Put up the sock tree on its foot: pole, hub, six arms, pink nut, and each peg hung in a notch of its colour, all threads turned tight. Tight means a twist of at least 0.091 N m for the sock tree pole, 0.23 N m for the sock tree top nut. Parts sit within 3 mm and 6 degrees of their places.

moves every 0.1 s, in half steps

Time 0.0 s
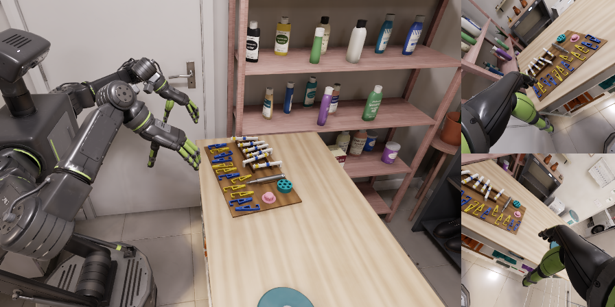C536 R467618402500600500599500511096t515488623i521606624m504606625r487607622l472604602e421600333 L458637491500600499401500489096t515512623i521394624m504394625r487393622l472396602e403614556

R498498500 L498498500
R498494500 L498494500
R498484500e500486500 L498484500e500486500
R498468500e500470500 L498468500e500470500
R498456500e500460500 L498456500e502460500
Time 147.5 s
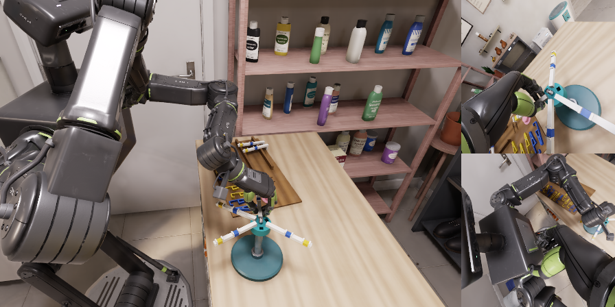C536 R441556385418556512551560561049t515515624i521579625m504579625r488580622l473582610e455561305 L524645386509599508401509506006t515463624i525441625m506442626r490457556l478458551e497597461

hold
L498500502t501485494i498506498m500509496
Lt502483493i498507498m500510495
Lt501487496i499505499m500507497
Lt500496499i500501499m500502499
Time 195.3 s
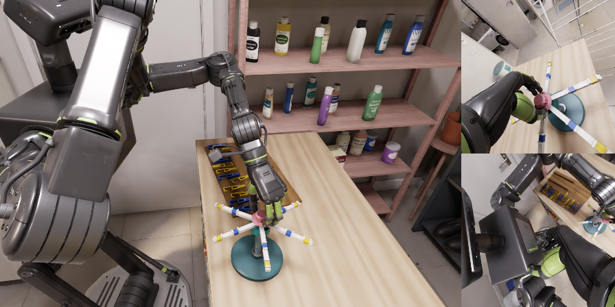C536 R441556385418556512551560561049t515515624i521579625m504579625r488580622l473582610e455561305 L524641378500600499440501580039t515480625i524426625m506426625r490460565l479461559e497579474

L498498502500420500500
L500496502500408500500
L500496500500400500500
L498498500500396500500
L498498500500396500500
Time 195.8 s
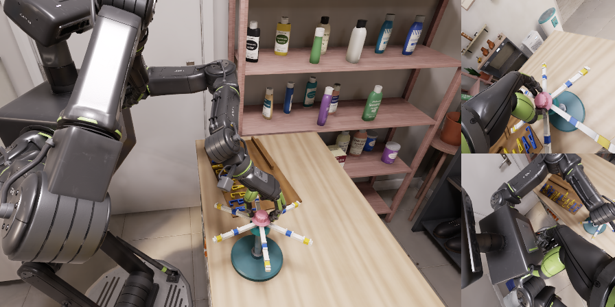C536 R441556385418556512551560561049t515515624i521579625m504579625r488580622l473582610e455561305 L525640377501600499400501502039t515480625i524426625m506426625r490460566l479461560e497580459

L498498502500396502500e486524409
L497498505500396502500
L496500503502396502500
L496500503502404502500
L494500503500418502500e467512425
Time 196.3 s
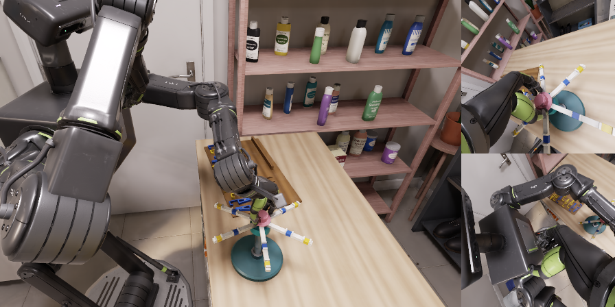C536 R441556384418556512551560561049t515515624i521579625m504579625r488580622l473582610e455560305 L525640378500600500440500420039t515480625i524426625m506426625r490460566l479461560e491587434

L496498503500440500500
L497496505500470500500
L497498505
hold
hold
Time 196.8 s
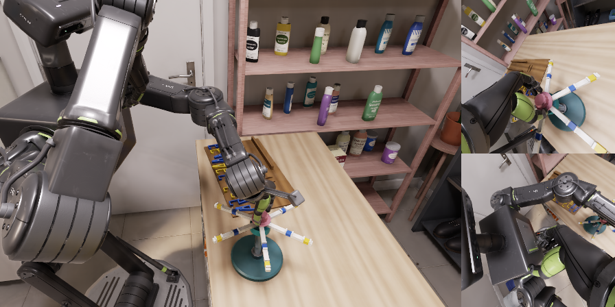C536 R441556385418556512551560561049t515515624i521579625m504579625r488580622l473582610e455560305 L525640378500600499457500410039t515480625i524426625m506426625r490460566l479461560e488588427

hold
L498498500500502498500t500495500i500505500m501505500
L498500500t500494500
L498500502500502498500i500505500m500505500
Lt500495500i500505500m500505500
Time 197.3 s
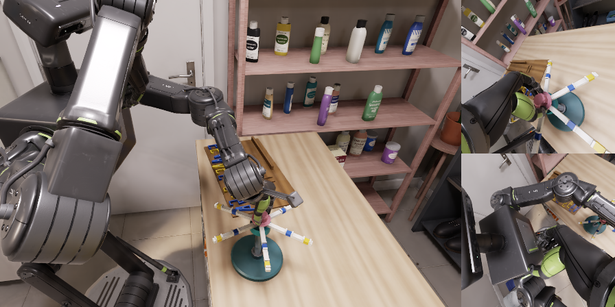C536 R441556385418556512551560561049t515515624i521579625m504579625r488580622l473582610e455560305 L525641377502600499456500410029t515475625i524431625m506431625r490460566l479461560e488588427

L499498504500502500500t500500499i500505500m500505500
L498498502500506500500t500498500i500501500m500501500
L498498502500530500500t501491498i499502499m500502499r500500499l500500499
L498498502500558500500t501484496i499505498m500505497r500500497l500500497
L498498502500580500500t501481495i499508498m500508497l501500497
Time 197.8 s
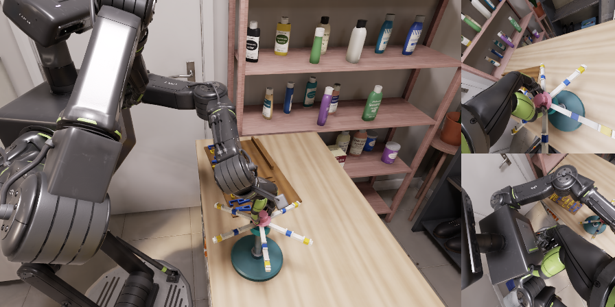C536 R441556384418556512551560561049t515515624i521579625m504579625r488580622l473582610e455561305 L525641377501600500430501428026t516474624i524433625m506432625r490460564l478461558e491587433

L498496502500594500500t501483495i499508498r500500497
L499496504500600500500i499509498r500500497l501499498e528498590
L500496502500602498500m500508497l500500498
L500496502498602498500t500483495r500500497l500500498
L500498502500602500500i499507498r500500497l500500498
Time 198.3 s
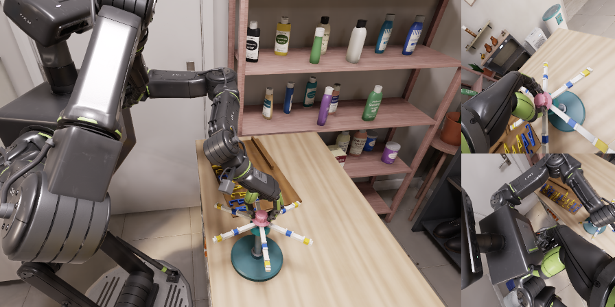C536 R441556385418556512551560561049t515515624i521579625m504579625r488580622l473582610e455561305 L524641377501600499401501516026t516474624i524433625m506433625r490460560l479460555e497586458

L500498500500602500500e504502583
L500498500500600500500r500499497l500499498
L500498500500592500500
L500498500498582500500
L500498500498578500500r500499499l500499499
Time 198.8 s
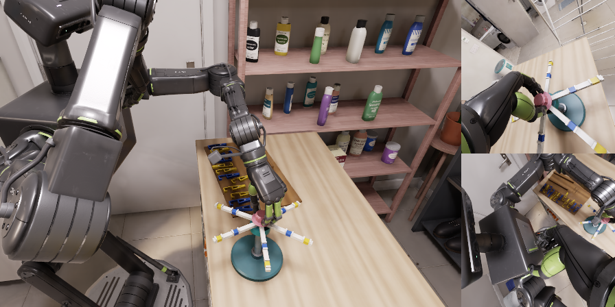C536 R441556385418556512551560561049t515515624i521579625m504579625r488580622l473582610e455561305 L524641378501600500449501586026t516474624i524433625m506433625r490459557l478459552e498588474

L498498500500576500500
L498498500500576500500
L498498500500580500500t499483495r500499499l500500499
L498498500500582500500
L498498500500586500500
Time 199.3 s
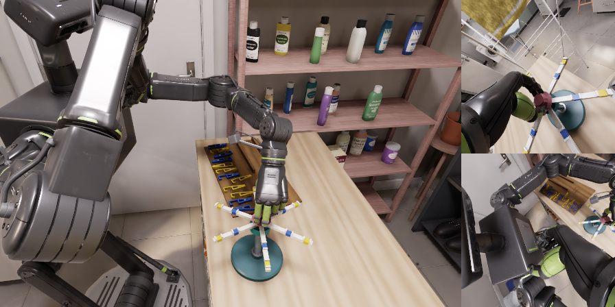C536 R441556385418556512551560561049t515515624i521579625m504579625r488580622l473582610e455561305 L525641378501600500522500598026t516474624i524433625m506433625r490458556l478459551e498596469

L498498500500592500500
L498498500500594500500
L498498500502582500500e481478381
L498498500502566500500
L496498501500540500500
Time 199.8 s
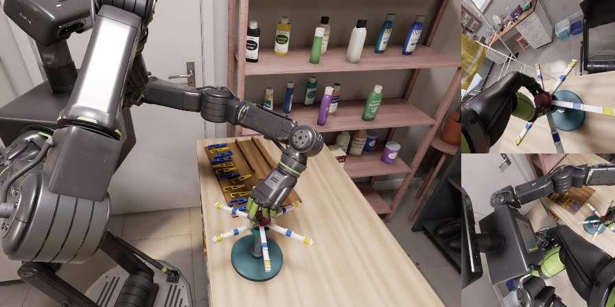C536 R441556385418556512551560561049t515515624i521579625m504579625r488580622l473582610e455560305 L525641377500600500581500558026t516474624i524433625m507433625r490458556l478459551e494595442

hold
hold
L497498505500500500500
hold
hold
hold
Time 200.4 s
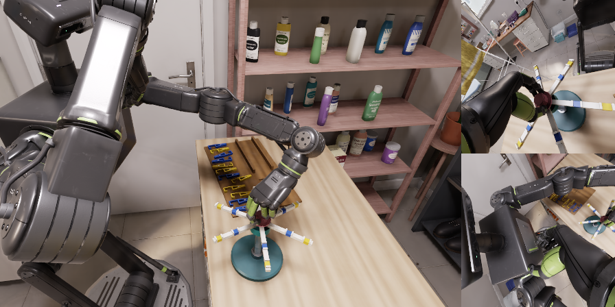C536 R441556385418556512551560561049t515515624i521579625m504579625r488580622l473582610e455561305 L525641378500600499583501556026t516473624i524433625m507433625r490458556l478459551e493594439

hold
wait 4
L496498501t499492498i499504499m500504499
L496496501502500498500t501500500i500501500m500501500
L496496501t500502500i500498500m500498500
L496498501500496500500t500504500i500496500m500496500e501494504
